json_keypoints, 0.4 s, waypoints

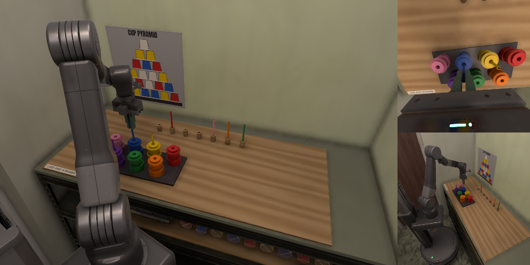R 445 326 173, 0 0 -100, 29 -96 0, 7. Base. Camera -145 -439 826, 65 47 -60, 58 -82 -1
{"arm": {"points": [445.3, 325.9, 293.3, 441.2, 339.2, 173.3, 449.0, 313.3, 173.2]}, "base": [0.0, 0.0, 0.000]}

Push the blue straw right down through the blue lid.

{"arm": {"points": [445.1, 325.3, 248.5, 440.9, 338.6, 128.6, 448.6, 312.8, 128.5]}}
